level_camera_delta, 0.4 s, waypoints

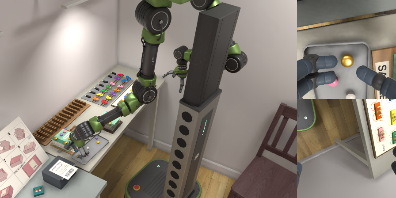R 241 990 1547, -32 91 26, -71 -41 57, 126, tips 0 -75 146, 12 74 147, -12 74 147. L -285 1155 1031, 0 100 0, -76 0 65, 24, tips 0 21 130, 12 -20 131, -12 -20 131. Base. Camera 1179, 5 59 81, 100 -8 0

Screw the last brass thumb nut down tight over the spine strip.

R500500500500500500500i500500500m500500500 L499521499500500500499t500500500i500500500m500500500 B500500500
